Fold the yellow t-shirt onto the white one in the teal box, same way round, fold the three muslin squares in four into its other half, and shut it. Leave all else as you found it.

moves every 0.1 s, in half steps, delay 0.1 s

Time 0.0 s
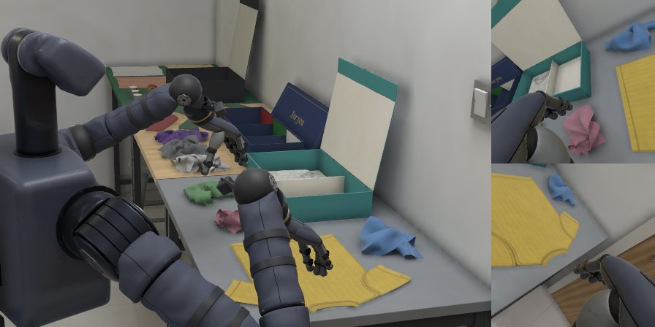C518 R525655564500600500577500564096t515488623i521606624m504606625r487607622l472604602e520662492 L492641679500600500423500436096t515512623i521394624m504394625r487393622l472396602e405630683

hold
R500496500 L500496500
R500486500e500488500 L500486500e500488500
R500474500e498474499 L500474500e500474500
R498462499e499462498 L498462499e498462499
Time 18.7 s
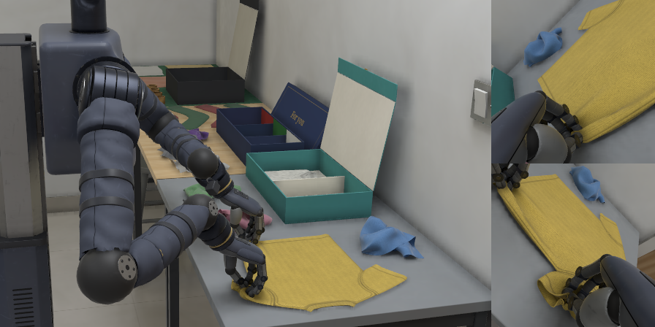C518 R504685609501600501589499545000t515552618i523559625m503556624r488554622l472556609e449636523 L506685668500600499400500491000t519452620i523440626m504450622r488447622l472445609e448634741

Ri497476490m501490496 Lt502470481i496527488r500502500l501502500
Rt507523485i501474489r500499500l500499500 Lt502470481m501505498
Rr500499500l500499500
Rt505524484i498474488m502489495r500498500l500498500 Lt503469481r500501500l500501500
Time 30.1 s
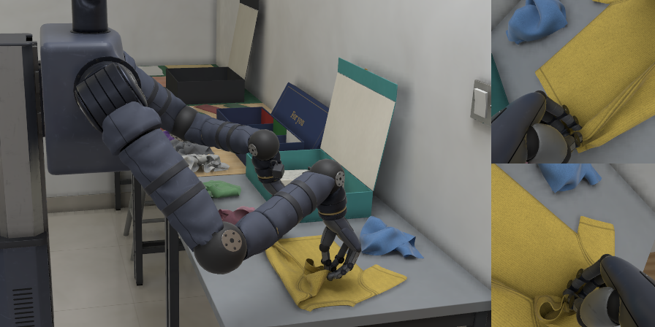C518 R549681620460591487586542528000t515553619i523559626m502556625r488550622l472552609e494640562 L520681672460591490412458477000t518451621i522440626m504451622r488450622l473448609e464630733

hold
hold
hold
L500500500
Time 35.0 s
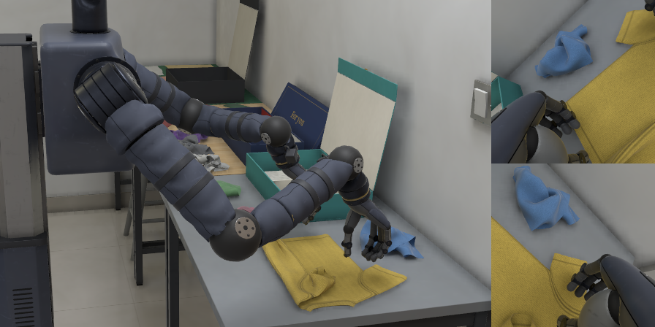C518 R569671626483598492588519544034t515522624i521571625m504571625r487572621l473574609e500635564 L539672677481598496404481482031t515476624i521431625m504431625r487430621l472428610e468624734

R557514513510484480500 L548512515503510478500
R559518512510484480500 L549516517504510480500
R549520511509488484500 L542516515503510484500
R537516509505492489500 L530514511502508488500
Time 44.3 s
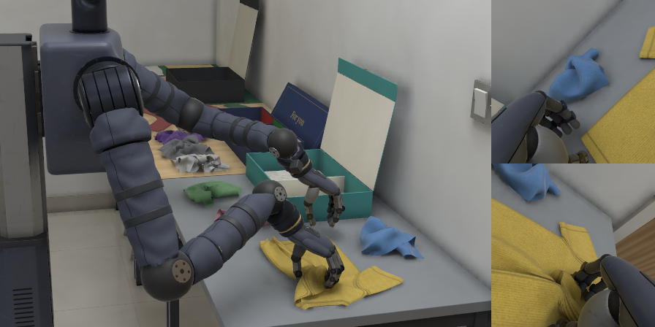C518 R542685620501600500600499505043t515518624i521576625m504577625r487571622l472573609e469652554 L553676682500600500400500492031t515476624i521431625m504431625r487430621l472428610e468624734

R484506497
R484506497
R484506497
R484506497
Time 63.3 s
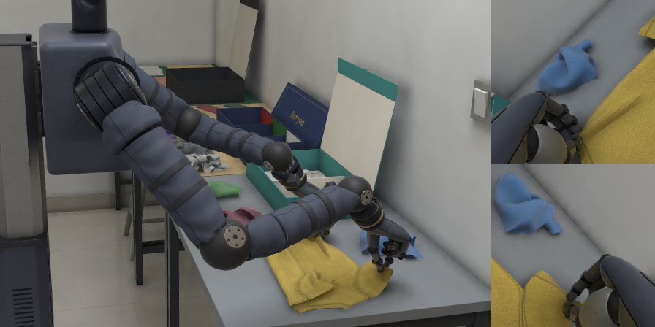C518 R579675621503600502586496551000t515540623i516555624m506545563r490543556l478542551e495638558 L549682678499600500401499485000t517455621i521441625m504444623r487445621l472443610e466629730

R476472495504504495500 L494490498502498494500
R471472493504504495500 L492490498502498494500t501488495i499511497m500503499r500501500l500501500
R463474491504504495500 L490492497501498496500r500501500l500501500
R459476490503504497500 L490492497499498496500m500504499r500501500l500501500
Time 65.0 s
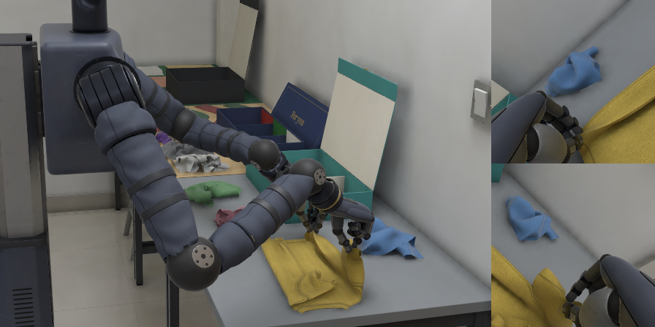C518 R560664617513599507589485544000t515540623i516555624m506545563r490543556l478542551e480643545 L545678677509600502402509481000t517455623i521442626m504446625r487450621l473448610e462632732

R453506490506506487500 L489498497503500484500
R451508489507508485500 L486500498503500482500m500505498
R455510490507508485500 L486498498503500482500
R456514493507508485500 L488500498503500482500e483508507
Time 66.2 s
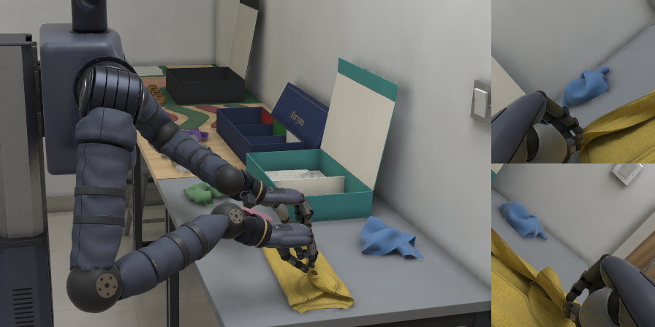C518 R536676612546588513584452525000t515541623i516555624m506545563r490543556l478542551e433652545 L539680675546588509413547483000t517455622i521442626m504447625r487450621l473448610e449640733

R484528497503506490500e452506527 L494510498502500488500
R492516498e474504517
Re489500507 L501502498
R500500500
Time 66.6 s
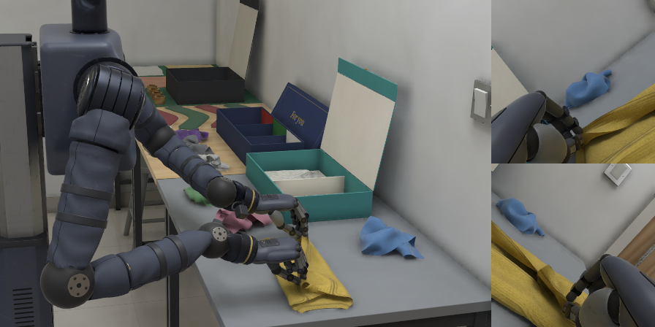C518 R534680612551585514582447522000t515541623i516555624m506545563r490543556l478542551e427653549 L538682675552585510417553484000t517455622i521442626m504447625r487450621l473448610e447642733

hold
hold
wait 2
R498498499t502514495i502487495m500500501r499500501 L498498499t500488494i499512495m500503498r500498500l499499500
R496498499t501503498i501497498m500498503r500498503l501498502 L496496501t499500499i499503498m500496500r500492501l499492500
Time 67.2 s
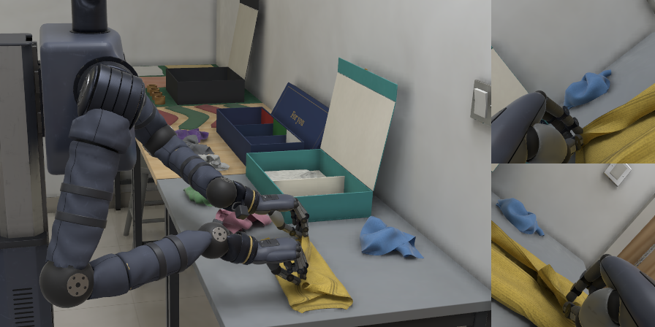C518 R534680612551585513582447522000t515541623i516555624m506545563r490543556l478542551e426653549 L538682675552585510417553484000t517455622i521442626m504447625r487450621l473448610e447641733

R494496498t500490501i499508501m500500506r500497506l501497505 L494496500t498514501i500494499m500489500r500484501l499488500
R494496498t500486502i499512502m500499506r500498508l501498507 L492496498t498518503i500491500m500487501r500488500l501489500
R494496498t500486502i499512502m500500505l500499506 L492496498t499517502i500490500m500490500r500491499l500491500
R496496499t500493501i499506501m500500502l500500503 L494496498t500508501i500495500m500496500r500495499l501493500
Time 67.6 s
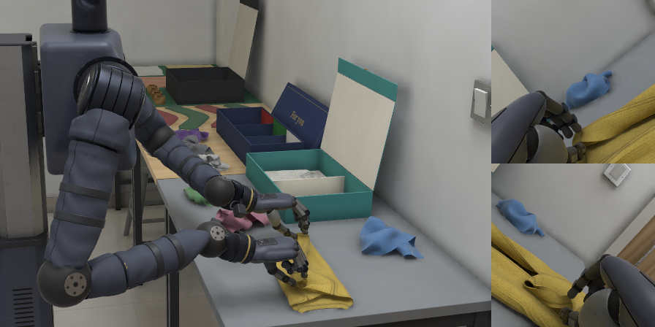C518 R532680612551585513582447522011t515528624i516566625m506543570r490540564l479539558e425652549 L537681675552585510417553484022t515471624i521434625m504434625r487435622l472435610e447642733

R496496499m500500502r500500502 L494496498r500497500
R494496498m500500502l500500501 L494496498
Rm500500502
Rm500500502
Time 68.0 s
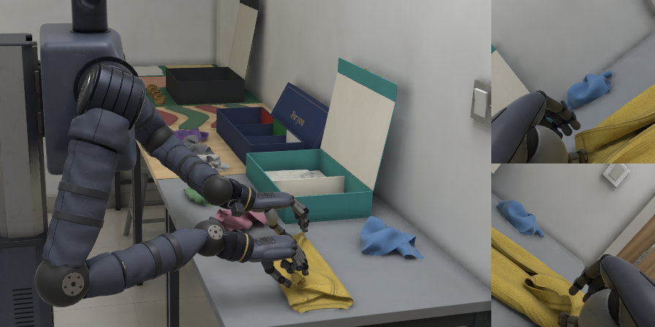C518 R531679611551585513582447522015t515526624i515568626m506543572r490540566l478539560e425652548 L536680674552585510417553484026t515474625i521433625m504433625r487432622l473430610e446642733

Rm500500502
hold
hold
R498498499 L496498499
R490490497498498506500 L489490497500502506500
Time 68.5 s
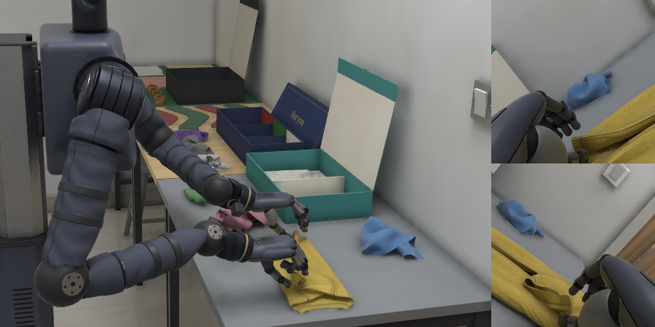C518 R531679611551585513582447522015t515526625i515568626m507543574r490540566l478539560e425652548 L536680674552585510417553484026t515474625i521433625m504433625r487432622l473430610e446642733

R481480494497496511500 L480482496498506512500e505484518
R473470492495494517500 L477472499499510518500
R470468489494490521500 L476468503499514523500
R471470487494488521500 L481468507500520521500
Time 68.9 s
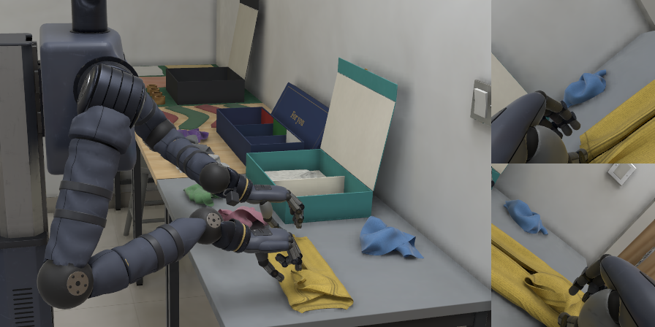C518 R526674609541591512586458527015t515526625i515568626m507543574r490540566l478539560e430648538 L530675674542591506410542489026t515474625i521433625m504433625r487432622l473430610e447637739

R475474486493488517500 L486472510501526519500
R480478483493488517500 L489474515501528517500
R483480480493488517500 L492474519501528517500
R486482477493488515500 L491478522501528517500
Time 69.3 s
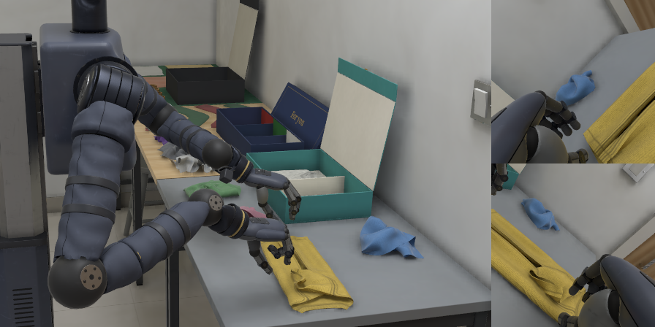C518 R521669606528595511588470537015t515526625i515568626m507543574r490540566l478539560e438640527 L528670677530595500405530508026t515474625i521433625m504433625r487432622l473430610e448628748

R491484476493488515500 L491482524501528517500
R495488475493488515500 L491486529501528517500e499438544
R499490475493488515500 L493488529499526516500
R503494478496490513500 L494492527500522513500
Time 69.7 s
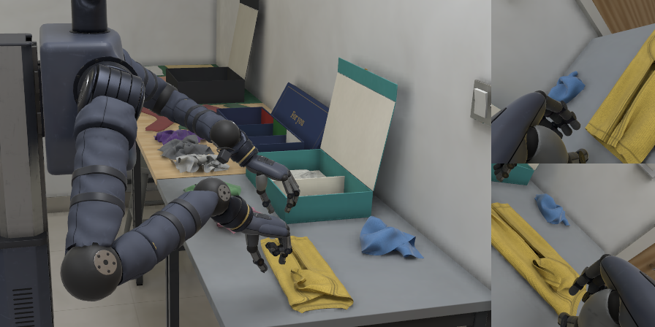C518 R519666600517598508587481546015t515526625i515568626m507543574r490540566l478539560e446631518 L525667682518598496406518528026t515474625i521433625m504433625r487432622l473430610e447615757

R503498482497492510500 L496496522501516511500
L498498512
L499498504499502502500
R500500500
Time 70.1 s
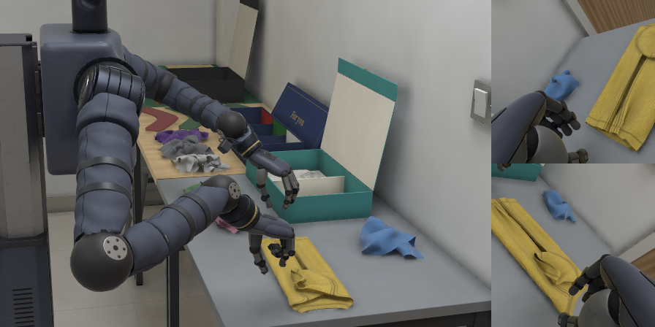C518 R519666598513599507586486549015t515526625i515568626m507543574r490540566l478539560e449626515 L524666685513599495407514534026t515474625i521433625m504433625r487432622l473430610e447611760

L500500500
hold
Rt500496501i500505501m499500504r500500501
Rt500485502i500517502m499502520r500498512l501499504
Rt500472501i503528501m498522542r499508537l501501526
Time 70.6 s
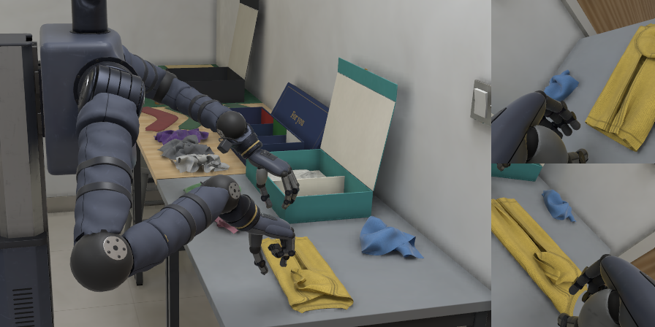C518 R519666598513599507586486549024t515520626i515576627m506542582r490539570l479538561e449626515 L525666685513599495407514535026t515474625i521433625m504433625r487432622l473430610e447611760

Rt500469498i503526498m498555544r496541552l497524545
Rt500477496i505519496m499553527r498567538l492559537
Rt500489497i504510497m500534507r499555515l493561514
Rm500517500r500523500l496536497
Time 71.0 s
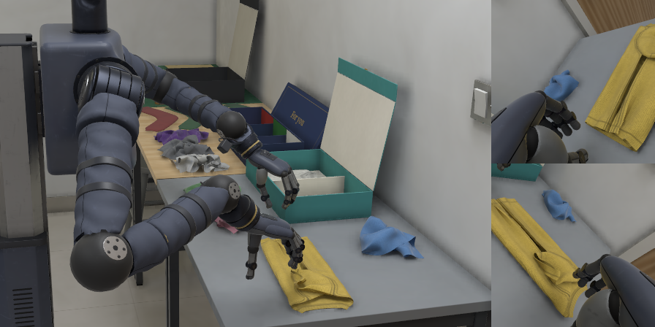C518 R519666598513599507586486549095t515489623i520601626m504598626r487599623l472590608e449626515 L525666685513599495407514534026t515474625i521433625m504433625r487432622l473430610e447611760

Rr500508499l500512495
Rl500505497
Rl501503499
hold
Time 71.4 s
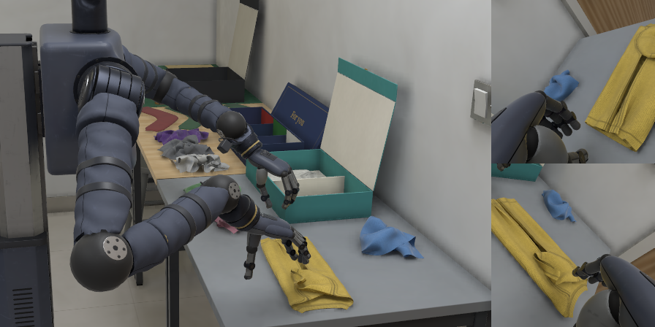C518 R519666598513599507586485549096t515488623i521601626m504607626r487606622l472603603e449626515 L525666685513599495407514534026t515474625i521433625m504433625r487432622l473430610e447611760

R501498502499498502500t500510502i500498500m500495500r500495500l500498502 L499498504t500505500i500495500m500495500r500495500l500495500
R505496512499492502500t500517502i500491500m500488500r500488500l500492504 L493490515500496500500t500509500i500491500m500490500r500490500l500490500
R511494524498486501500t500515501l500492504 L489480528501492502500
R517492541495480503500t500510499i500494498m500489499r500490499l500489504 L485470543500488506500
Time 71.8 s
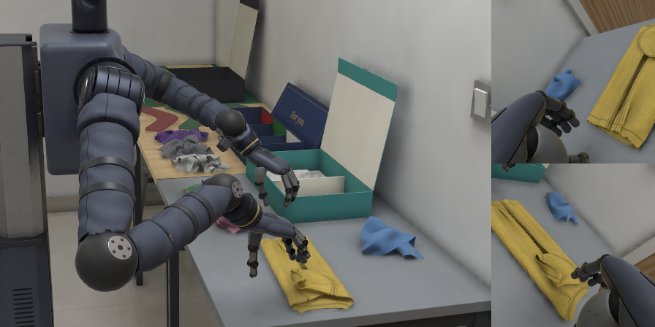C518 R520665601511599507583487554076t515503625i521592626m504596626r487596622l473595607e453627515 L523664688513599496406513532042t515481625i521425625m504424625r487424622l473421610e445609761

R520490552494474505500t500509500i500493499m500489500r500489500l500487502 L481462555500484506500
R520492556496470505500t500513500i500490500m500488500r500488500l500487501 L478462558502482507500
R519494556496470505500t500513500i500488500m500488500r500488500 L479464556502482507500
R518494558496470505500t500510500i500488500m500488500r500488500l500492499 L482466553502482509500
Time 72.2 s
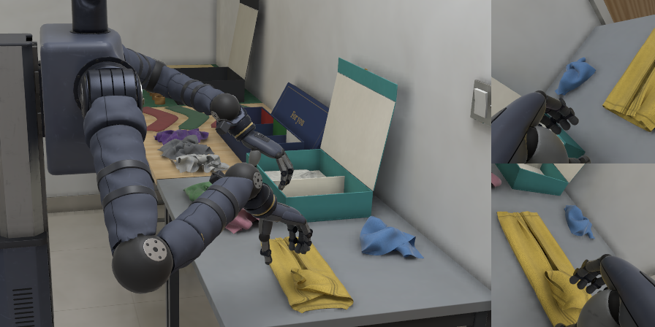C518 R524664612507600505571492570050t515517625i521581626m504582625r487582622l473579609e467631522 L519656700508600498402509520045t515483625i521424625m504423625r487422622l473420610e437603766

R516496559494470505500t500503500r500493500l500499500 L485468548502482509500
R514498558494470505500t500504499i500497499m500498499r500494500l500497500 L487472544502484507500e479472513
R514498558496470505500t500502500i500496500m500496500r500496500l500497500 L488478540502484507500e482474511
R512498558496470505500t500504499i500496500m500498500 L490482534500482506500e487478509
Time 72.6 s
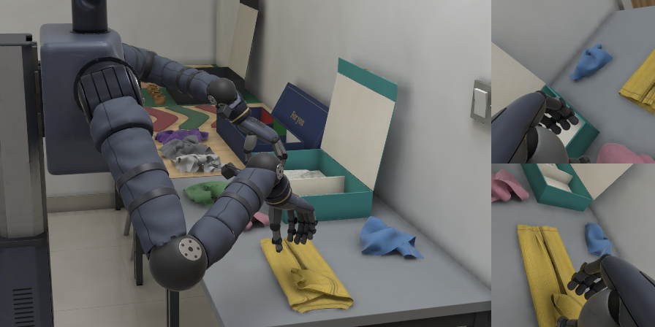C518 R527663625502600502553497584036t515523624i521573625m504574625r487572622l473574609e480634533 L516650709503600500400503508045t515483625i521424625m504423625r487422622l473420610e433597769

R509500559496470505500t501512497i500493499m500495499 L491486531500482506500e490486505
R507500561497470503500t500502500i500499500m500499500 L494490527500482506500
R507502561500470500500t500507499i500497500m500497500 L496492526500480506500
R505508560500470500500t499494502i500502501m500500501 L497494524501478504500
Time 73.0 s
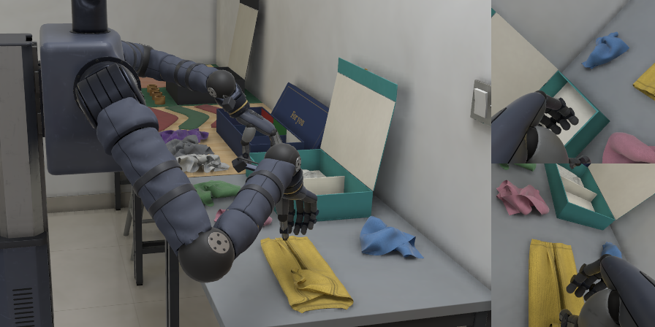C518 R529664637500600499533501594026t515529623i521568625m504570625r487571622l473573609e490636545 L514648716499600499400499493045t515483625i521424625m504423625r487422622l473420610e431595770

R502510561500470500500 L497492522499478504500
R502512563502470501500 L498494520499480504500
R502516563502470499500 L500496521499480504500
R502518563501470498500 L501496519501480504500
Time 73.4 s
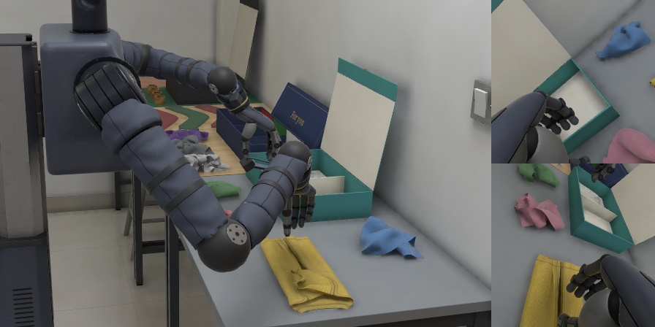C518 R529667651500600500511500599031t515524625i521570626m504570626r487571622l473573609e496637557 L514647720496600498403496478045t515483625i521424625m504423625r487422622l473420610e431594770

R499520565500470500500 L501496517501478504500
R497524564500470500500 L504496514499478504500
R496524561500472500500 L505498510499480504500
R497518551502476501500 L505498506499484504500
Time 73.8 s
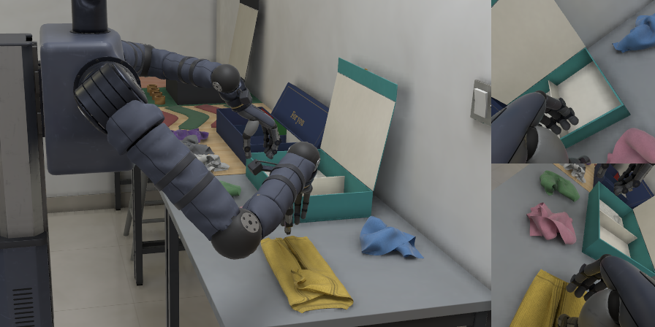C518 R529672664500600499489501599031t515524625i521570626m504570626r487571622l473573609e501636571 L514646723493600497407493463045t515483625i521424625m504423625r487422622l473420610e433595770

R497512537502484501500 L503500503499488502500
R499508516501492498500
R499502504
hold
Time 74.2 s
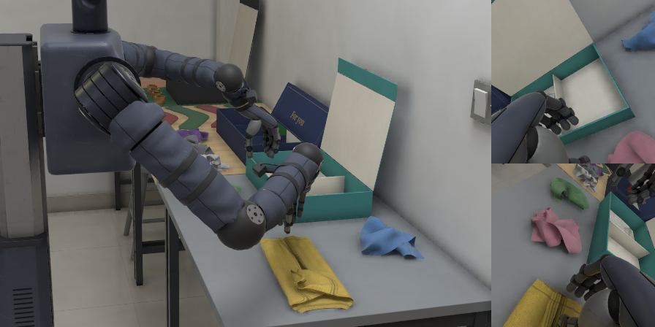C518 R529673669500600499481501598031t515524625i521570626m504570626r487571622l473573609e502636577 L515646724493600496410492458045t515483625i521424625m504423625r487422622l473420610e434595769

hold
R500504500t500498500i500501500m500501500r500501500l500501500
R500510500
R500518500i500501500
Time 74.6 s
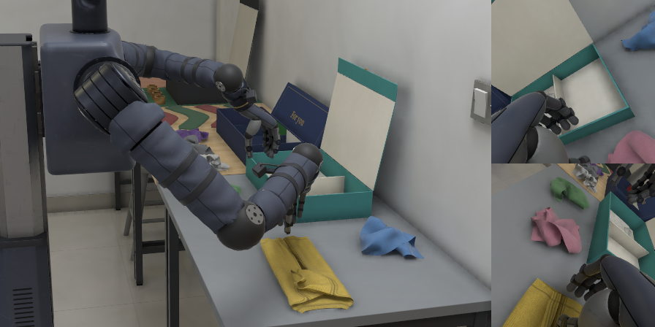C518 R529674669500600499481501598033t514523625i521571626m504571626r487572622l473573609e502636576 L515646724493600496409492458045t515483625i521424625m504423625r487422622l473420610e434595769

R500522500
R500524500502500501500
R500524500
R500522500
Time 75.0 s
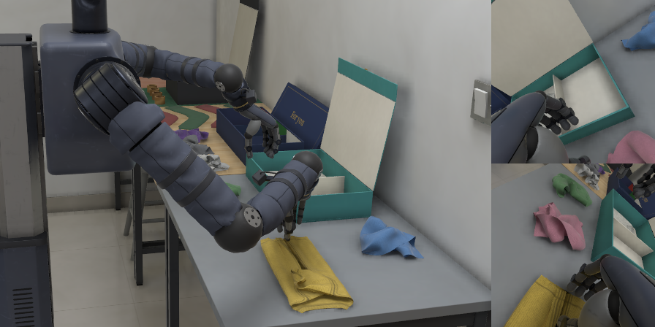C518 R529679669500600500481500598034t514522625i521571626m504571626r487572622l473573609e500638577 L515646724493600496409492458045t515483625i521424625m504423625r487422622l473420610e434595769

R499522502
R500518500
R500514500
hold
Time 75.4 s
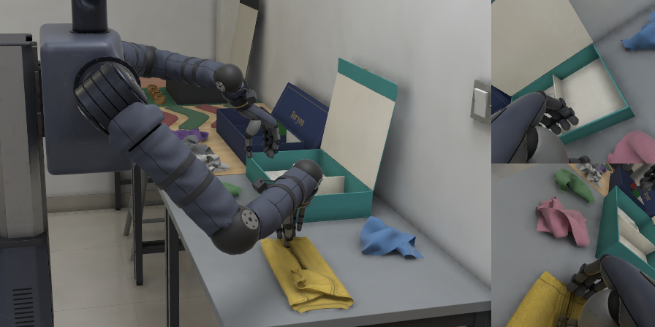C518 R529683669500600500481500598034t514522625i521571626m504571626r487572622l473573609e499639577 L515646724493600496409492458045t515483625i521424625m504423625r487422622l473420610e434595769

hold
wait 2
R500502500
hold
R498504499
